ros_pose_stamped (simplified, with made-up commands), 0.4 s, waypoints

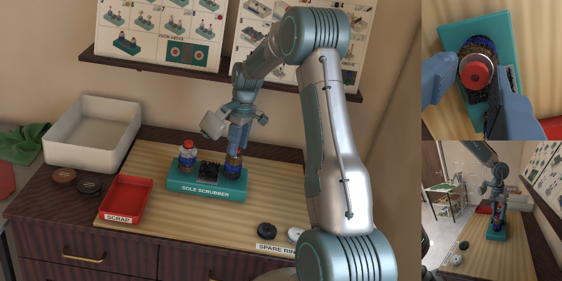R 610 139 176, -3 2 -100, -82 57 4, 37. Camera -409 270 855, 84 -5 -54, 1 -99 11
pose: {position: {x: 0.6097, y: 0.1390, z: 0.1756}, orientation: {x: 0.461, y: -0.887, z: -0.018, w: 0.010}}
gripper: {position: 0.0374}

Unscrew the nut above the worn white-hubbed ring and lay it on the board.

pose: {position: {x: 0.6241, y: 0.1455, z: 0.1753}, orientation: {x: 0.001, y: -1.000, z: -0.025, w: -0.004}}
